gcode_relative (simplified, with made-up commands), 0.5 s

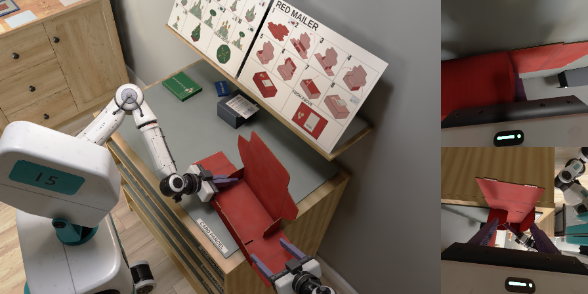R 531 -179 80, -4 85 -52, -100 -5 -1, 90. L 567 124 33, 86 5 -51, -6 100 0, 2. Base. Camera 188 -565 1190, 27 57 -78, 90 -44 -1

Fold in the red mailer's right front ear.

T1 G91 G1 X1.2 Y26.4 Z-28.8
T2 G91 G1 X0.0 Y0.0 Z0.0 A0.0 B0.0 C0.0 S0.0
